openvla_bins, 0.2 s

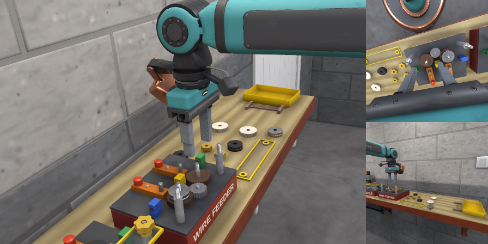R 29 40 671, 10 90 43, -54 41 -74, 54. Camera 1350, -9 -90 -42

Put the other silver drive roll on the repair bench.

111 157 116 129 130 128 125
